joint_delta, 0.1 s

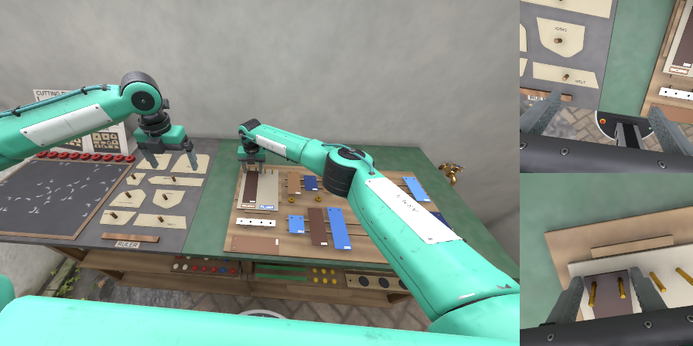R joints 77 -8 -92 40 -98 81 48, 714 83 855, 0 -1 -100, 1 -100 1, 59. L joints 91 59 -81 116 95 -99 58, 509 286 1073, 0 0 -100, 0 -100 0, 110. Torso joints 658. Base. Camera 136 8 1449, 69 5 -72, 7 -100 0

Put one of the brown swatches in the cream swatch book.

R519514507530507518513500 B500500500
